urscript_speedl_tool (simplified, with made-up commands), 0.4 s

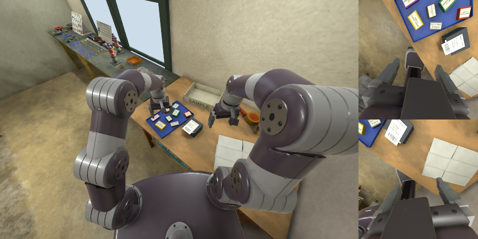R 200 485 341, 0 100 0, 99 0 13, 94. L -101 554 452, 0 100 0, 99 0 13, 94. Base. Camera 852, 0 80 60, 100 0 0

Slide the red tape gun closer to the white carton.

right: speedl(in_tool([0.000, 0.000, 0.000, 0.00, 0.00, 0.00]), a=5)
right: rq_move(0)
left: speedl(in_tool([0.000, 0.000, 0.000, 0.00, 0.00, 0.00]), a=5)
left: rq_move(0)
set_base([0.014, -0.024, 0.137])
